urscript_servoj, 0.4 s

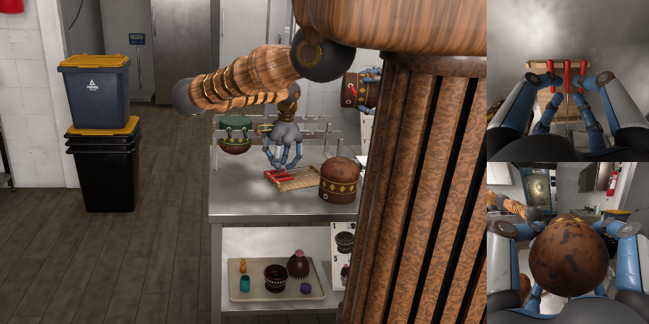R joints 57 44 -70 91 124 -60 61, 744 -106 333, 21 98 0, 70 -15 -70, 125, tips 0 -71 179, 73 2 179, 0 73 179, -71 2 179. L joints 48 67 -100 103 62 -85 -59, 661 200 70, 6 2 -100, 44 90 4, 34, tips 0 27 179, 27 0 178, 0 -27 178, -27 1 178. Torso joints 460. Base. Camera -732 461 697, 91 -8 -41, -7 -100 3
servoj([1.0016, 0.7633, -1.2267, 1.5968, 2.1563, -1.0466, 1.0680]) # right
rq_move(92) # right
set_thumb([0.000, -0.071, 0.179]) # right
set_index([0.073, 0.002, 0.179]) # right
set_middle([0.000, 0.073, 0.179]) # right
set_ring([-0.071, 0.002, 0.179]) # right
servoj([0.8465, 1.1731, -1.7370, 1.7980, 1.0774, -1.4861, -1.0266]) # left
rq_move(210) # left
set_thumb([0.000, 0.027, 0.179]) # left
set_index([0.027, 0.000, 0.178]) # left
set_middle([0.000, -0.027, 0.178]) # left
set_ring([-0.027, 0.001, 0.178]) # left
set_torso([0.460])
set_base([0.000, 0.000, 0.0000])

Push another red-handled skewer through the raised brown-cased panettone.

servoj([1.0009, 0.7630, -1.2257, 1.5966, 2.1582, -1.0464, 1.0677]) # right
rq_move(112) # right
set_thumb([-0.001, -0.068, 0.179]) # right
set_index([0.065, 0.003, 0.179]) # right
set_middle([-0.001, 0.059, 0.178]) # right
set_ring([-0.058, 0.004, 0.178]) # right
servoj([0.8455, 1.1595, -1.7485, 1.7845, 1.0610, -1.4718, -1.0305]) # left
rq_move(216) # left
set_thumb([0.000, 0.024, 0.178]) # left
set_index([0.024, 0.000, 0.177]) # left
set_middle([0.000, -0.023, 0.177]) # left
set_ring([-0.024, 0.000, 0.177]) # left
set_base([0.000, 0.000, -0.0002])
